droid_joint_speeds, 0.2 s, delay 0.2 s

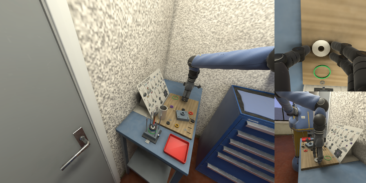R joints 108 24 -129 68 -67 27 -27, 967 -284 46, -1 1 -100, -94 34 1, 48, tips 0 -36 176, 15 35 178, -15 35 178. Torso joints 634. Base. Camera 146 12 619, 81 17 -56, 20 -98 0

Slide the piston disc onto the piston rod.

[0.00, 0.00, 0.00, 0.00, 0.00, 0.00, 0.00, 0.81, 0.000, 0.060, 0.000, 0.000, -0.057, 0.000, 0.000, -0.060, 0.000, 0.000, 0.000, 0.000, 0.00]
